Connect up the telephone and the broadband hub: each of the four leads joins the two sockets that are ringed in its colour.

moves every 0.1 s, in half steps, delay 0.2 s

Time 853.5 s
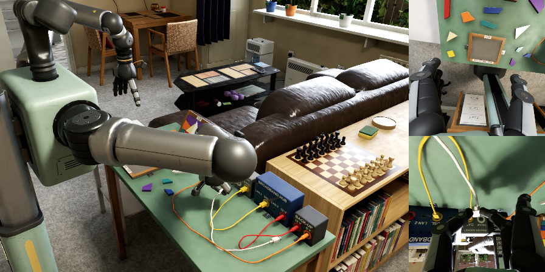C530 R512697499530588536423500564010t500484644i523583644m500512647r477577646e514604408 L422643581500600500562500421126t500576645i523426647m500426647r477426647e350555595

R425496574500504500500
R425500572500506500500
R437498561
R446498551500502500500e475492603
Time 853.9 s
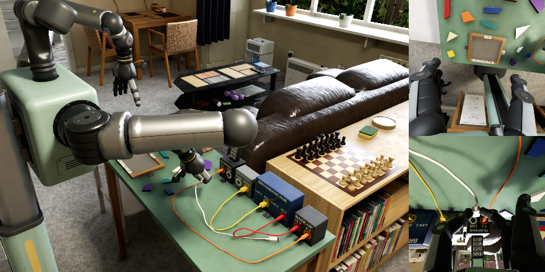C530 R497697514531588535425500566010t500484644i523583644m500512647r477577646e517602440 L422643582500600499562500421126t500576645i523426647m500426647r477426647e350556595

R454498543e470476591
R463498535e471476571
R490498522e484484533
R518500509500502500500e502496492
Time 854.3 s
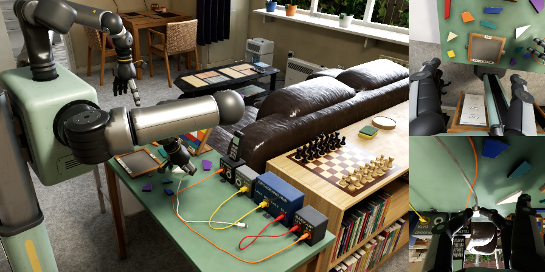C530 R483697528532588534427500568010t500484644i523583644m500512647r477577646e512599464 L421643582500600499562500421126t500576645i523426647m500426647r477426647e350555595

R545498496502504501500
R562498489503506503500
R577498485503508503500e528520423
R588498484504512501500e524518417
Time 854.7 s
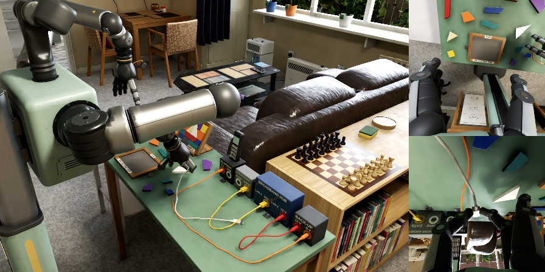C530 R485697532533588534428500569010t500484644i523583644m500512647r477577646e511598465 L421643582500600499562499421126t500576645i523426647m500426647r477426647e349556595

R587498486506512502500e518510430
R582502488506512502500
R564516495
R543528504
